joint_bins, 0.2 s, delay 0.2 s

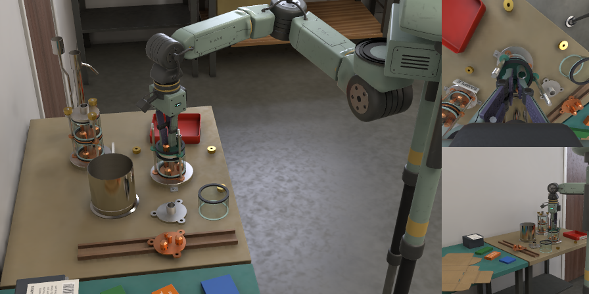R joints 51 98 -88 104 -82 90 1, 720 16 117, 0 0 -100, -80 60 0, 7. Torso joints 580. Base. Camera 267 1300 1026, 20 -80 -57, -97 -24 0

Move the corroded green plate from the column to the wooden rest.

127 132 138 124 134 137 127 0 128 128 128 128
